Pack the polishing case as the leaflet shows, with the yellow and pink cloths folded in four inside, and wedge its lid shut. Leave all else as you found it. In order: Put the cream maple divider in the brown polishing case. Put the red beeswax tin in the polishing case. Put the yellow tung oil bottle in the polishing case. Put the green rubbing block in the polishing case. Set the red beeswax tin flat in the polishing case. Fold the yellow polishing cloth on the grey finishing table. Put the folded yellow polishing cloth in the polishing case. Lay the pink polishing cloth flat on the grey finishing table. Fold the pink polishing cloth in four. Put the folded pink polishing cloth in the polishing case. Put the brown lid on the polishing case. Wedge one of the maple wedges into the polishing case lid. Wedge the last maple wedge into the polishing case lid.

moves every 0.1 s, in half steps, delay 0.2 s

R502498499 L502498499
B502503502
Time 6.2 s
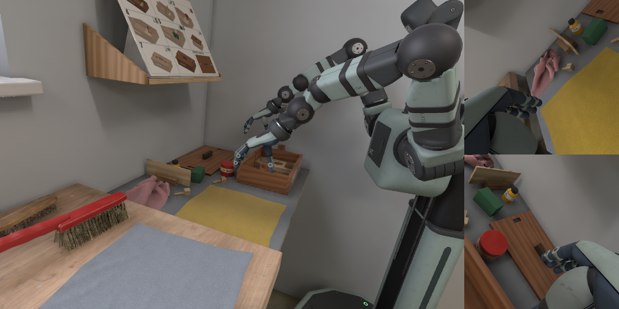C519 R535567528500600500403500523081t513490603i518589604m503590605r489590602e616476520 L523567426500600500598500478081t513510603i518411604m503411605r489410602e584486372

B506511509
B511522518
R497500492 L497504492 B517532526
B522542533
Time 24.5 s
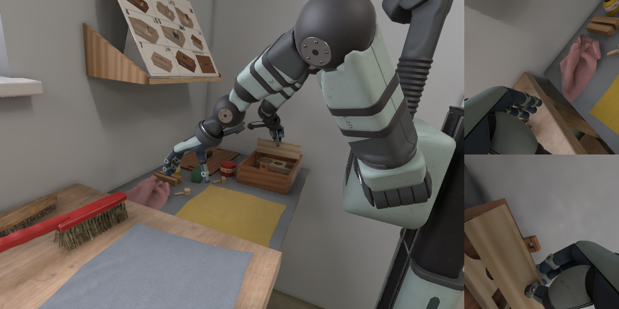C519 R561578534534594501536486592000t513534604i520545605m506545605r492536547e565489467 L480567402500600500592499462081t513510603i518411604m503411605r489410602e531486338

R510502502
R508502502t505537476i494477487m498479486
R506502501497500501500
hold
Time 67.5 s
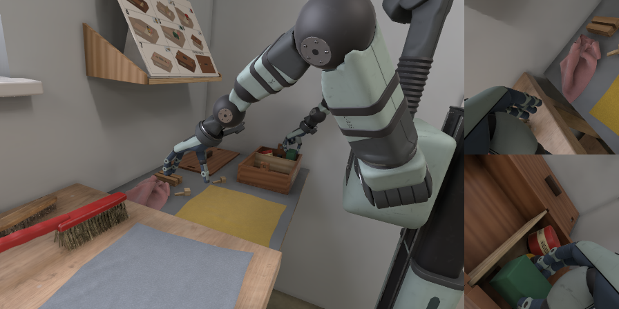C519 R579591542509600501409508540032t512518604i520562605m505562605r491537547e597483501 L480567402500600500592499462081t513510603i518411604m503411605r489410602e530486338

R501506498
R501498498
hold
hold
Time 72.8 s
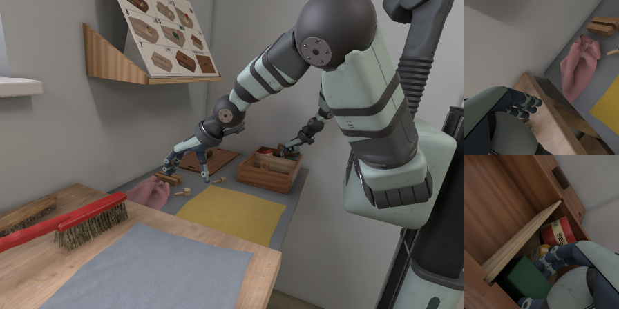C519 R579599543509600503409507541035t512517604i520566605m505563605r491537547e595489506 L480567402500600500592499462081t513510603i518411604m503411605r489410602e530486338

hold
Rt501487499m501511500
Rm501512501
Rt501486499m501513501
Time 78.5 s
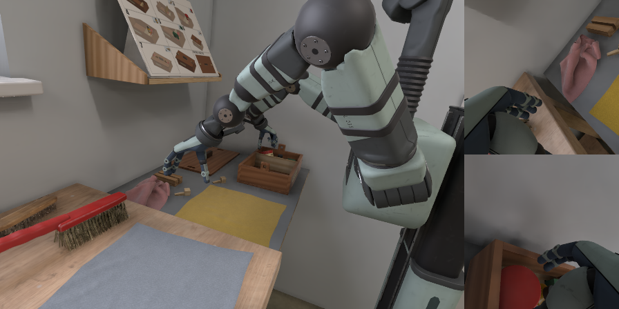C519 R552588555507600503587493549070t512498605i520580605m505580605r492534555e557507483 L480567402500600500592499462081t513510603i518411604m503411605r489410602e531486338

R505510498502500501500
R505510498
R503508499
R503510499
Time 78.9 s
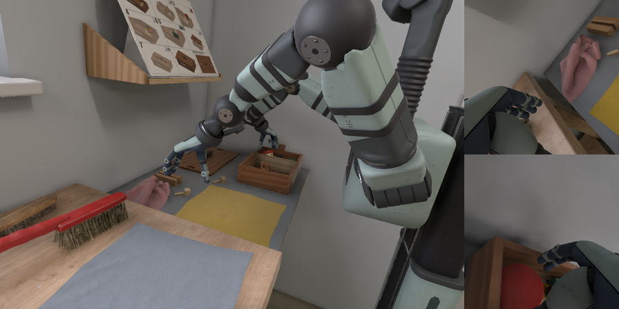C519 R553591555506600504587493549070t512498605i520580605m505580605r492534555e557508483 L480567402500600500592499462081t513510603i518411604m503411605r489410602e531486338

R501510498
R503510499
R503510499
R503510499
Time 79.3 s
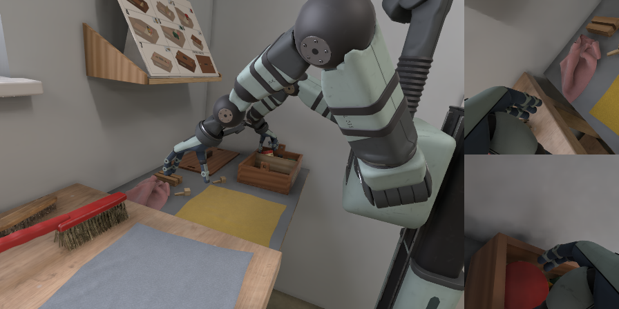C519 R553593554506600504587493549070t512498605i520580605m505580605r492534555e556509484 L480567402500600500592499462081t513510603i518411604m503411605r489410602e531486338

R503510499
R503508499
hold
hold
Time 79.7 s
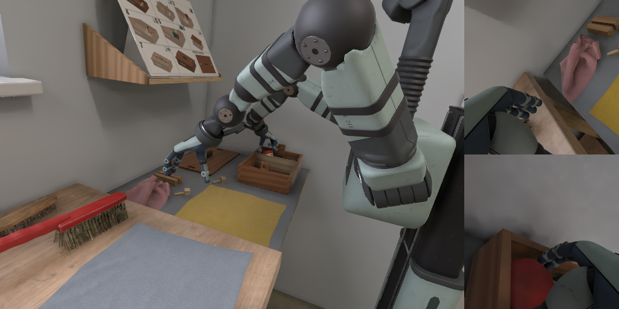C519 R553595555506600504587493549070t512498605i520580605m505580605r492534555e556510484 L480567402500600500592499462081t513510603i518411604m503411605r489410602e531486338

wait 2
Rt501501500i500499500m500499500
Rt501505500i500495500m500495500
R500498500t500508500i500492500m500492500
Rt500510500i500491500m500495500
Rt500499500i500501500m500495500
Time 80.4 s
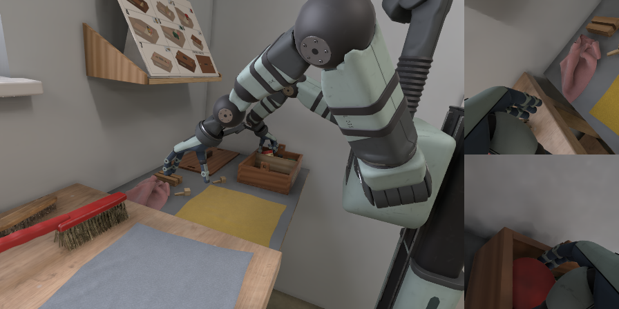C519 R553596555506600504587493549062t513501605i520576605m505576605r492534555e556510484 L480567402500600500592499462081t513510603i518411604m503411605r489410602e531486338

Rt501505500i500498500m500498499
Rt501516500i499493500m500493499r500500498
Rt502527498i499487500m500489498
Rt502528498i499487500m500488499r500500497
Rt502528497i499485500m500487498
Ri499485499r500500498
Rm500487498r500500498
R503498499501500503500r500500498
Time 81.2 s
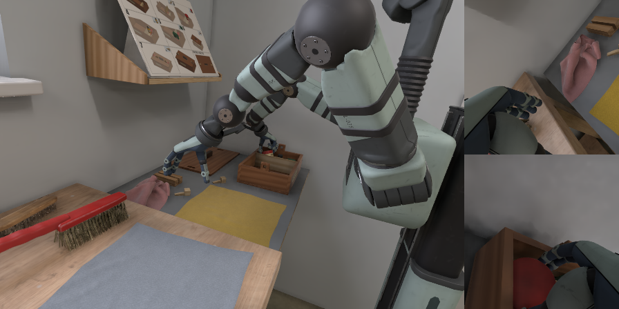C519 R553595554506600504587493549058t512504605i520575605m505574605r492534552e556510484 L480567402500600500592499462081t513510603i518411604m503411605r489410602e531486338

R506496496507500508500
R507494494516500514500r500500498
R510492494518500517500
R511490492520500518500
R509492491520500518500r500501498
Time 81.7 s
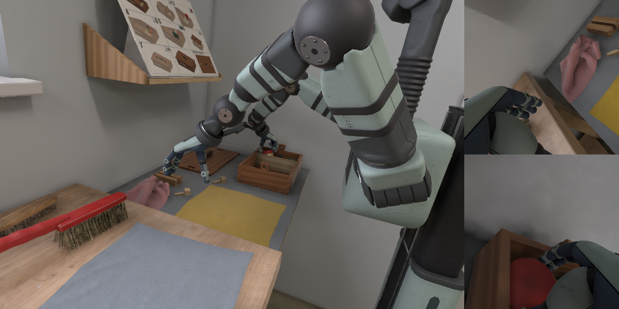C519 R553595554499599511587495549058t512504605i520574605m505573605r492534550e558505483 L480567402500600500592499462081t513510603i518411604m503411605r489410602e531486338

R508496493520500518500
R508498493518500517500e503488484
R508496493517500517500e501490483
R507496494511500510500t503528497r499501499
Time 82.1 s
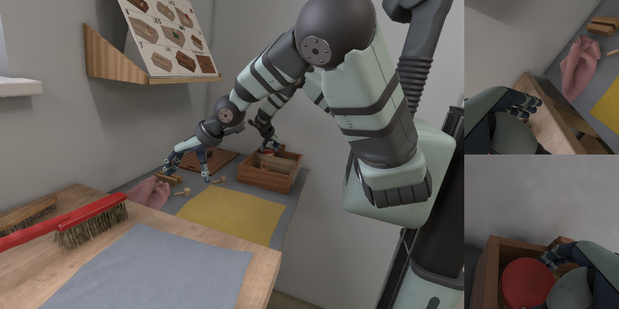C519 R554594553486596526588500548058t512504605i520574605m505573605r492535548e559500479 L480567402500600500592499462081t513510603i518411604m503411605r489410602e531486338

R504496497505500504500
hold
hold
R503502499504500502500
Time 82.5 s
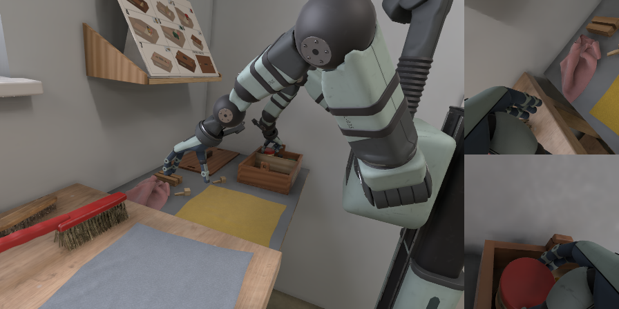C519 R555594553480593532587502548058t513504605i520574605m505573605r491536547e560499478 L480567402500600500592499462081t513510603i518411604m503411605r489410602e531486338

R506504496508500506500
R504508495508500506500
R504508497
R503510499502500501500
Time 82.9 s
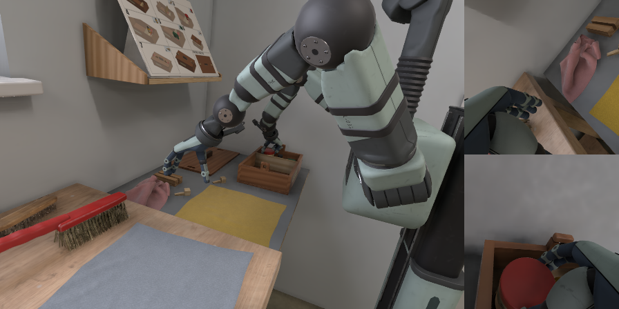C519 R555594552478591535587503548058t513504605i520574605m505573605r491536547e559500477 L480567402500600500592499462081t513510603i518411604m503411605r489410602e531486338

R502510501
R502510501
R503508499
R503508499
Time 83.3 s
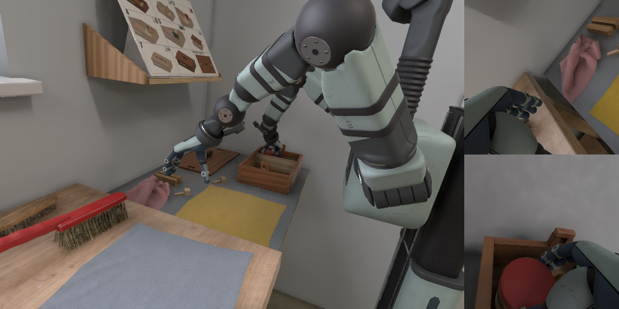C519 R555597552477590536587503549058t513503605i520574605m505573605r491536547e558502478 L480567402500600500592499462081t513510603i518411604m503411605r489410602e531486338

R503508499
R503510499
R503510499
R503508499
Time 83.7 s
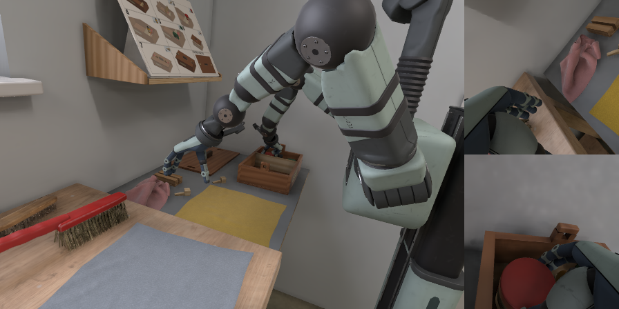C519 R555599552477590536587503549058t513503605i520574605m505573605r491536547e558503479 L480567402500600500592499462081t513510603i518411604m503411605r489410602e531486338

R502498501
hold
hold
hold
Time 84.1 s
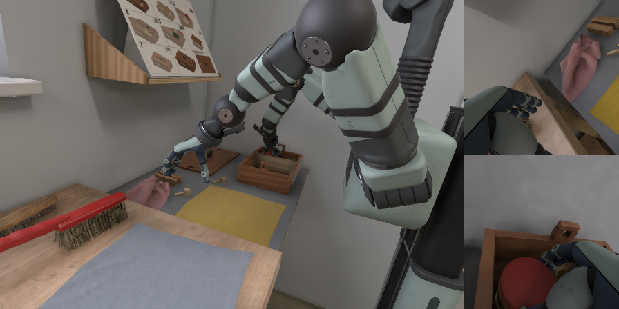C519 R555599552477590536587503549058t513503605i520574605m505573605r491536547e558503479 L480567402500600500592499462081t513510603i518411604m503411605r489410602e531486338

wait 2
Rt501516499i499492500m500493499
Rt500501500i500499500m500499500
Rt500499500i500501500m500501500
hold
Rt500500501i500501500m500501500
Ri500501500m500501500
Rt501497500i500505500m500505500
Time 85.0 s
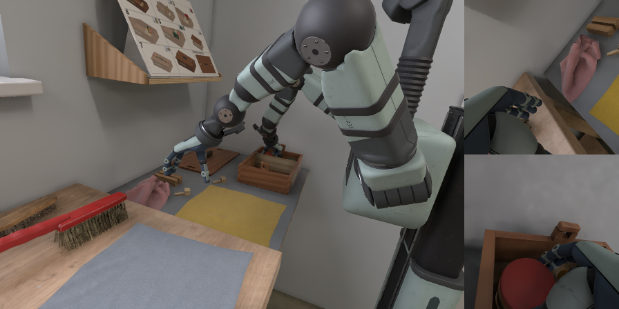C519 R555599553477590536587503548062t513500605i520576605m505574605r491536547e558503479 L480567402500600500592499462081t513510603i518411604m503411605r489410602e531486338

Rt500493499i500508500m500509500r500499504
Rt500493499r501498505
Rt500496500r501498506
Rt500501500r500499505
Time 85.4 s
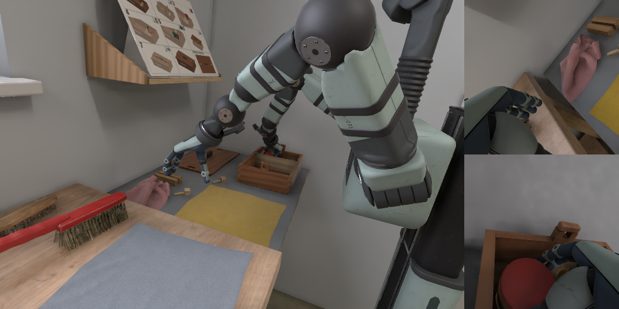C519 R555599553477590536587503548072t513496605i520582605m505580605r491535548e558503479 L480567402500600500592499462081t513510603i518411604m503411605r489410602e531486338

Rt500502500r500500504
hold
hold
Rr500500501
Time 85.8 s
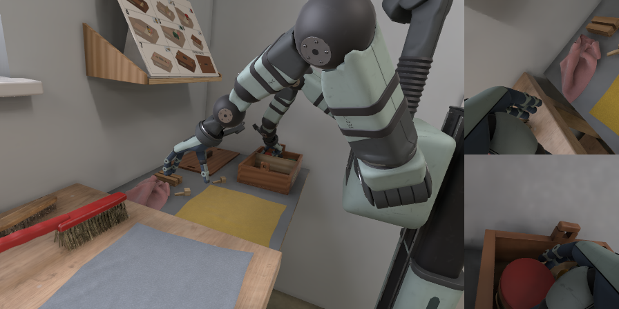C519 R555599553477590536587503548076t513495605i520584605m505583605r492534555e558503479 L480567402500600500592499462081t513510603i518411604m503411605r489410602e531486338

hold
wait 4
R503482499
R503446499
R493418486499490497500
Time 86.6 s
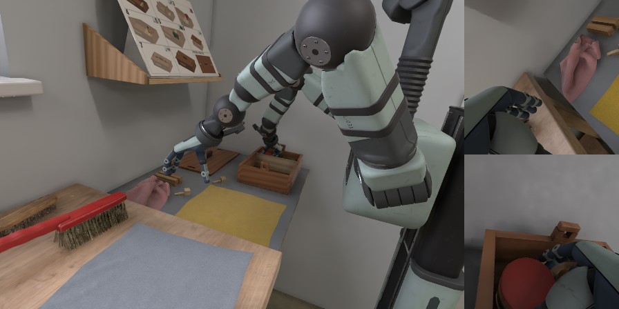C519 R555599552477590536587503548076t513495604i520584605m505583605r492534555e558503479 L480567402500600500592499462081t513510603i518411604m503411605r489410602e531486338

R473412459498470490500
R455430435498452486500e527448433
R442456422497442483500e531456453
R439478418496438480500e531464472
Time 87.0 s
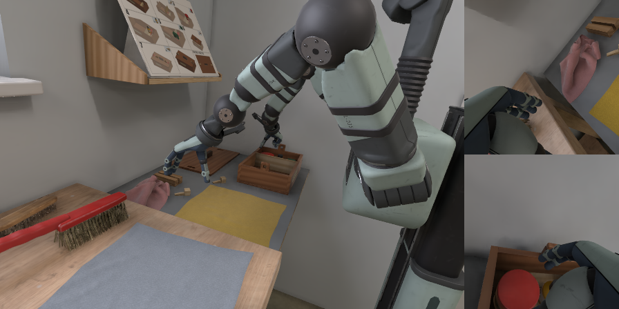C519 R550582545476592531576498565076t513495604i520584605m505583605r492534556e564490467 L480567402500600500592499462081t513510603i518411604m503411605r489410602e531486338

R437486417494436480500e532468484
R438486416494434480500e530472492
R438484416496434480500e529476496
R438484416496434480500e523480493
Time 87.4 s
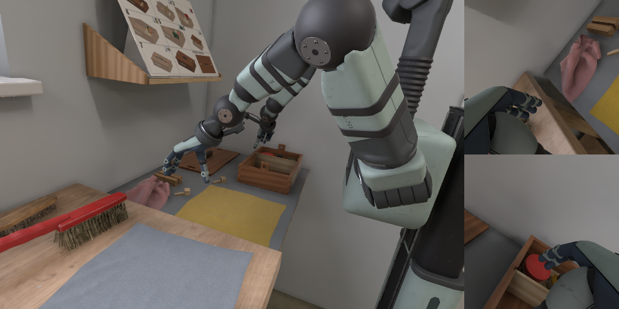C519 R536578527479596517537492593076t513495604i520584605m505583605r492534556e571483462 L480567402501600500592499462081t513510603i518411604m503411605r489410602e531486338

R436484415496434480500e519484493
R436484415495434482500e516488499
R434484414493434481500e511492494
R439484418496438480500e506496487
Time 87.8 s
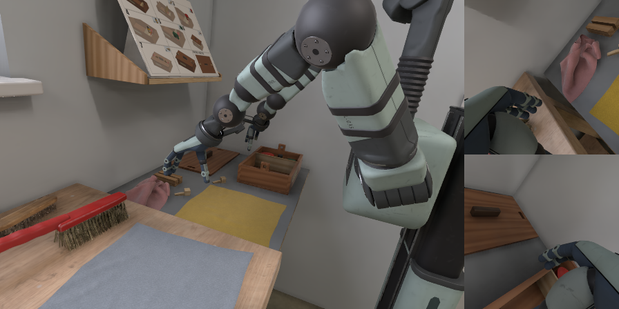C519 R522574508488599506488492599076t513495604i520584605m505583605r492534556e576479461 L480567402500600500592499462081t513510603i518411604m503411605r489410602e531486338

R444486425497442483500e500500500
R458490443497456488500e499502515
R481494474496478494500
R498498495
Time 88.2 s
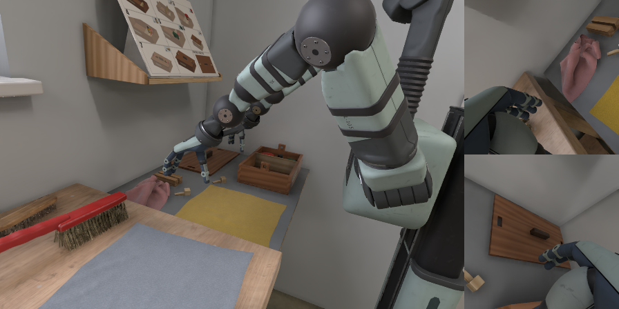C519 R511572492499600501449499586076t513495604i520584605m505583605r492534556e577478460 L480567402500600500592499462081t513510603i518411604m503411605r489410602e531486338

hold
hold
hold
hold
B494503500
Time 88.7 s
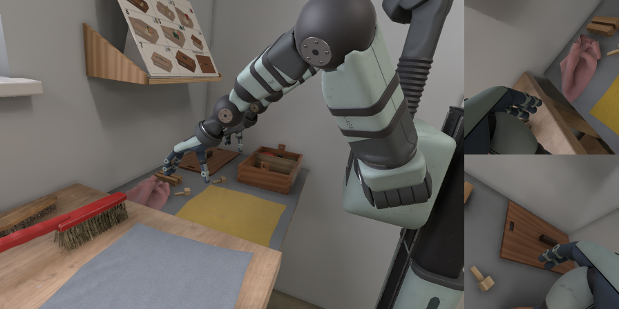C519 R510571491500600500447500585076t513495604i520584605m505583605r492534556e577478461 L480567402500600500592499462081t513510603i518411604m503411605r489410602e531486338

B483509500
B470516500
B459522501
B450526501
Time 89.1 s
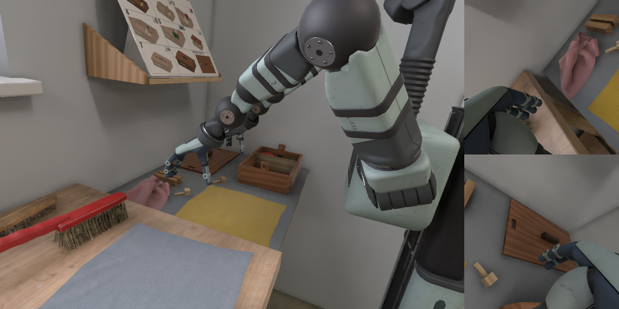C519 R514572487500600499447501585076t513495604i520584605m505583605r492534556e582478455 L484568398501600499592499462081t513510603i518411604m503411605r489410602e536486332

B446529501
B447528500
B451526500
B458522501
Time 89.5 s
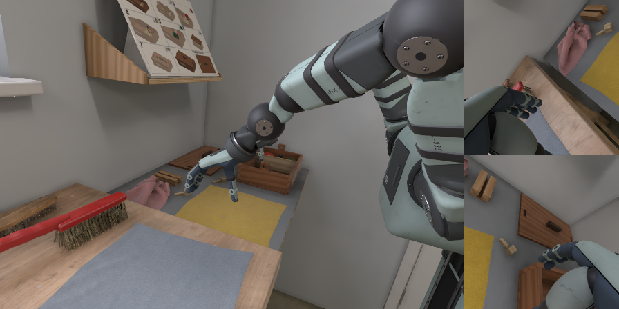C519 R531571466499600500447500585076t513495604i520584605m505583605r492534556e597478436 L501567376500600500593500462081t513510603i518411604m503411605r489410602e551486313

B468518501
B480511500
hold
hold
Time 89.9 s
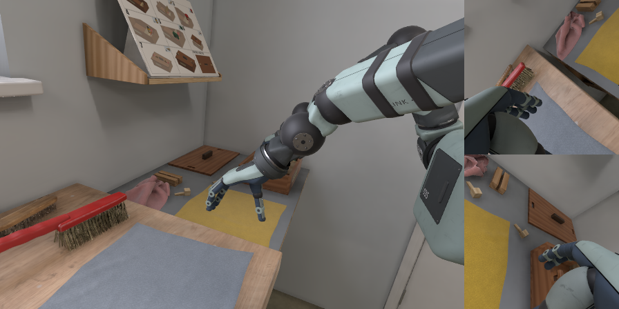C519 R540571454499600500446500584076t513495604i520584605m505583605r492534556e606479425 L510567364500600500593500462081t513510603i518411604m503411605r489410602e560486302

hold
hold
hold
hold
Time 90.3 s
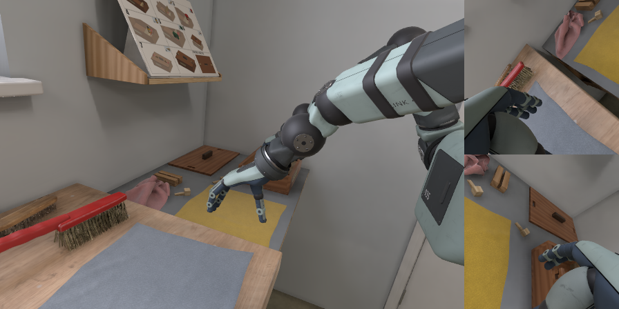C519 R540572454500600499447500585076t513495604i520584605m505583605r492534556e607479424 L510568365501600499593499462081t513510603i518411604m503411605r489410602e561486301

hold
hold
hold
hold
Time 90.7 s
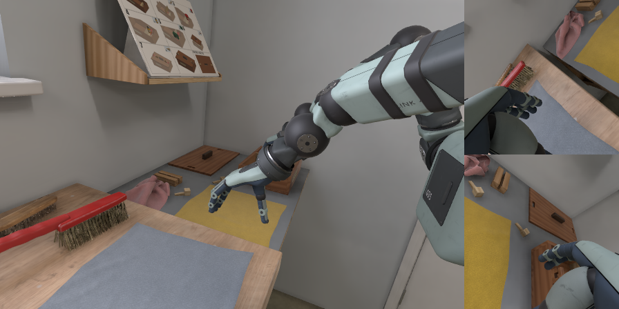C519 R541571453500600500446500584076t513495604i520584605m505583605r492534556e607478423 L511567364500600500593500462081t513510603i518411604m503411605r489410602e562486300

hold
Lm500502500
Li498500500m500517498r500511501
Li496500500m500540486r500539494
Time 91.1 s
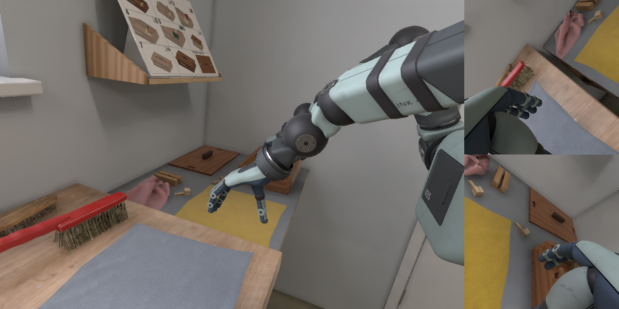C519 R541572453500600500446500584076t513495604i520584605m505583605r492534556e607478423 L511567364500600500593499462081t513510603i518411604m503411605r489410602e562486301

Li496500500m501548466r501552474
Li497500500m502535461r502543458
Lm502515470r502521460
hold
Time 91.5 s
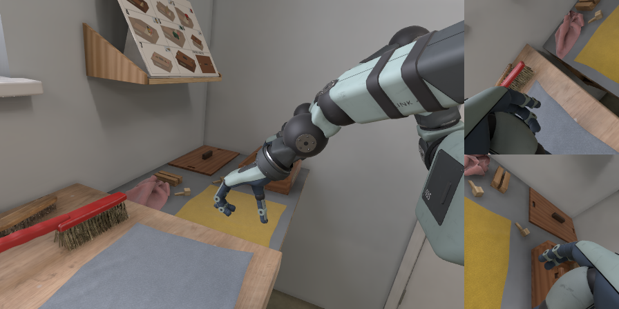C519 R540572453500600500446500584076t513495604i520584605m505583605r492534556e607478423 L511567364500600500593499462062t513510603i514411604m504460576r491462580e562486301

hold
Lr500500497
Ri499500500m500498500
Rt500498500i497502500m499482497
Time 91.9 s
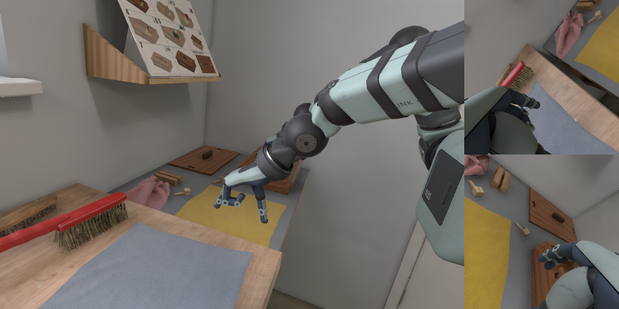C519 R540572453500600500446500584076t513495604i520584605m505583605r492534556e607478423 L511567364500600500593499462061t513511603i513411604m505463563r492467556e562486300

Rt500496499i495504499m499465484
Rt500495499i494504499m500458466
Rt500496499m501470462
Rm501487472
hold
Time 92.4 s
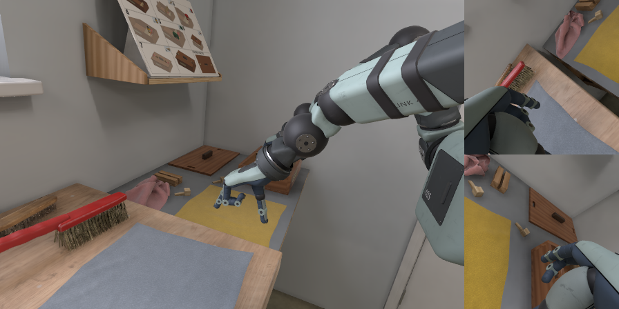C519 R540572453500600500446500584064t513492604i516588604m504550590r492534556e607478423 L511567364500600500593499462061t513511603i513411604m505463563r492466556e562486301

hold
R493508510500488500500t500505501 L499496521t500499500
R480522519500474500500t500508501i499496501 L495498544t500496501i500504501
R466556535500460500500t500511501i499493501 L487520574t500493501i500507501
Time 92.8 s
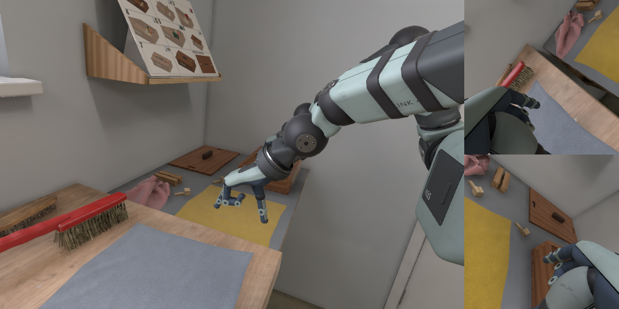C519 R540572453500600500446500584061t513489603i513589604m505537563r492534556e607478423 L511567364500600500593499462061t513511603i513411604m505463563r492466556e562486301

R458588542500450500500t500511500i500490501 L482544593t500491501i500510501
R454606545500446500500t500511500i500490500 L480558603t500489500i500510500
R455602543499448502500t500511500i500490500 L481562602502498501500t500489500i500510500
R464586534499454502500t500506500i500490500 L486566595t500489500i500510500
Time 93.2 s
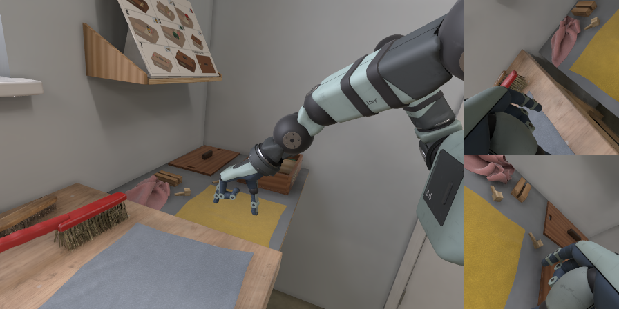C519 R534582459500600500426500567046t513500605i513581605m505537562r492534556e601485433 L508572378501600499593499462051t513504604i513418605m505463563r492466556e556487315

R475566526501464503500t500504500i500494500 L488574585t500494500
R487534514502480501500t500501500i500499500 L489584570t500498500i500502500
R496510503t500511499i500492499m500500499r500500499 L491588556t500489499i500511499m500500499r500500498
R500498496500498500500t500499500i500498500m500499500r500501500 L494576541t499500500i500501500m499500500r500500499
